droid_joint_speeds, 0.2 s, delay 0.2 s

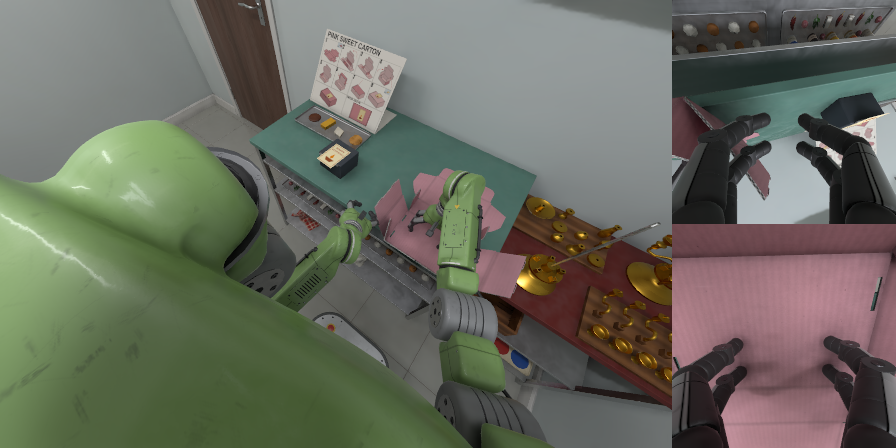R joints -25 20 35 46 135 126 69, 556 22 817, 1 1 -100, -2 100 1, 90, tips 18 -53 147, 18 52 147, -18 54 147, -18 -54 146. L joints -10 -46 33 120 135 72 80, 442 230 880, 75 25 -61, -9 96 28, 30, tips 18 23 147, 18 -23 146, -18 -22 146, -18 23 147. Torso joints 678. Base. Camera 78 43 1508, 38 31 -87, 64 -77 0

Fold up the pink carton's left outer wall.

[0.00, 0.00, 0.00, 0.00, 0.00, 0.00, 0.00, 0.28, 0.000, 0.000, 0.000, 0.000, 0.000, 0.000, 0.000, 0.000, 0.000, 0.000, 0.000, 0.000, -0.50, 0.05, 0.27, -0.08, -0.35, 0.44, -0.50, 0.77, 0.000, 0.000, 0.000, 0.000, 0.000, 0.000, 0.000, 0.000, 0.000, 0.000, 0.000, 0.000, 0.000, 0.000, 0.000, 0.00]
